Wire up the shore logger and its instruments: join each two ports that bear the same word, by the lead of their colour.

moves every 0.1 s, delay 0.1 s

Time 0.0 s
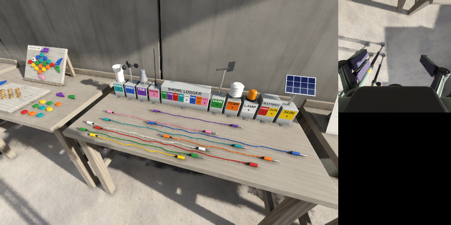C537 R611573263500600500596500471120e572552192 E517537

hold
B502502500
B506506500
B511512500
B517519500
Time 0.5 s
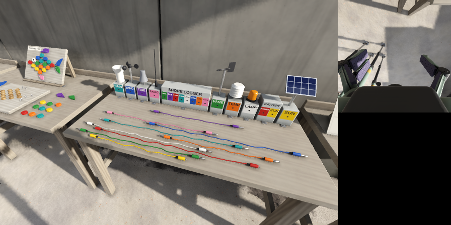C537 R611573263500600500596500471120e571552192 E517537

B523525500
B528531500
B532535500
B535539500
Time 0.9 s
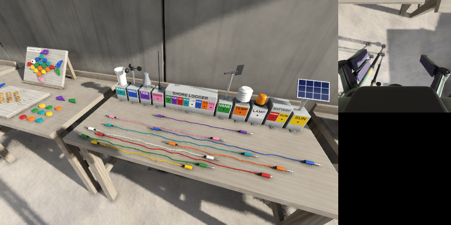C537 R611573263500600500596500471120e572552192 E517537

B537541500
B539544500
B540544500
B541544500
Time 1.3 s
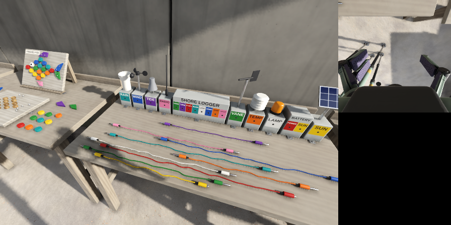C537 R611573263500600500596500471120e572552192 E517537

B539542500
B537541500
B534538500
B530533500
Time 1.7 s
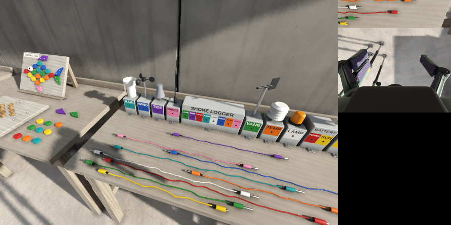C537 R611573263500600500596500471120e572552192 E517537

B526528500
B521523500
B516517500
B509511500
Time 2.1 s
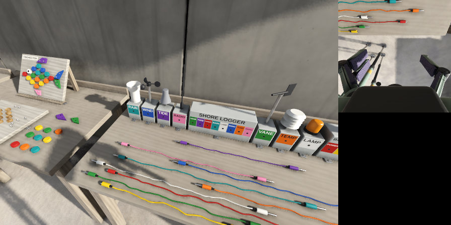C538 R611573263500600500596500471120e572551192 E517538

hold
hold
hold
hold
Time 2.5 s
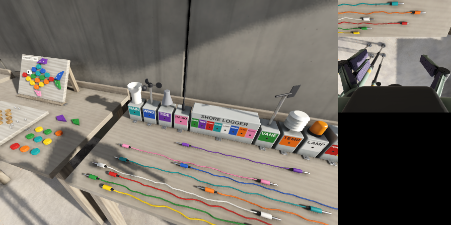C537 R611573263500600500596500471120e572552192 E517537

hold
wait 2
E497502
E480515
E455534
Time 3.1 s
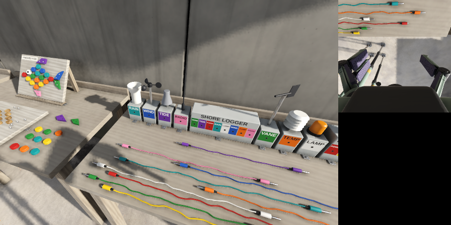C538 R610573265500600500596500473120e572551193 E516538

E434550
E433551
E452536
hold
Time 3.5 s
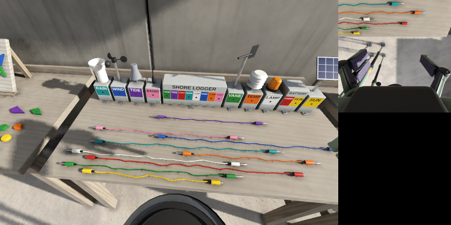C549 R598569294500600500600500497120e579548215 E502549

hold
hold
hold
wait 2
R492503505500498500460e497493499
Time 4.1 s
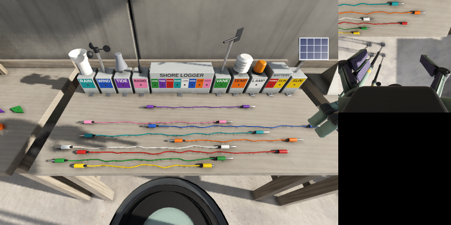C550 R596568297500600500600500501120e579547218 E500550

R483506511500495500460e494485499
R473510518501491500460e494484502
R466514524501487500460e500492508
R459517528501485500460e503494514
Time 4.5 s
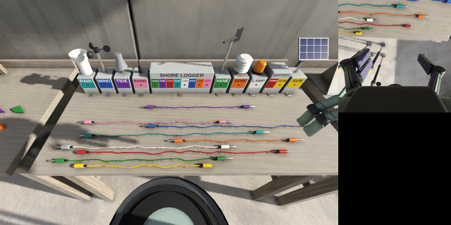C550 R588571303500600500600500510103e578542219 E500550

R457517530501484501460e505496518
R454518531502483501460e507500523
R454517531502483501463e510504528
R455517530502483501500e510505532
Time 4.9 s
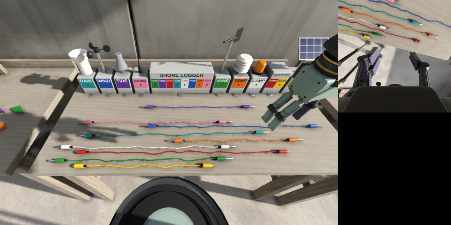C550 R570579315500600502595500532067e581541228 E500550

R455517530501483501500
R455518530501483501500e511512542
R454518531502483501500e509512545
R454518531502483501500e505508546
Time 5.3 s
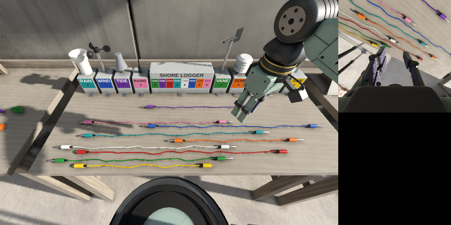C550 R551586327498600503584500554044e584545245 E500550

R456517530501483501500e501504546
R456517530501483502500e497504549
R455518531501483502500e495506549
R456517530501484501500e492506549
